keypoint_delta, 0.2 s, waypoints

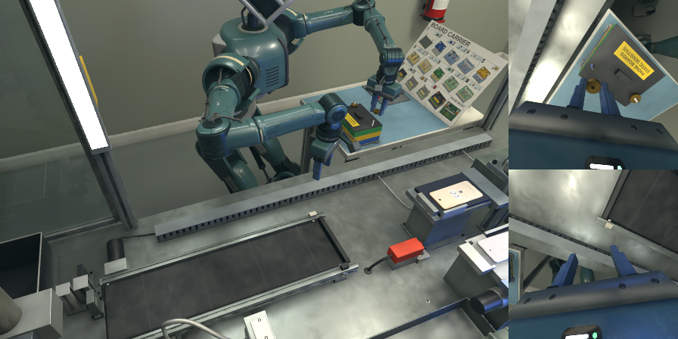R 191 735 767, -1 100 0, -55 -1 -84, 60. L 449 783 1128, 0 100 0, -70 0 71, 25. Base. Camera 894, -1 69 72, 100 1 0

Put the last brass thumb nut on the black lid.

R500500500500499500500499500 L497500491505500493496500504 B500500500
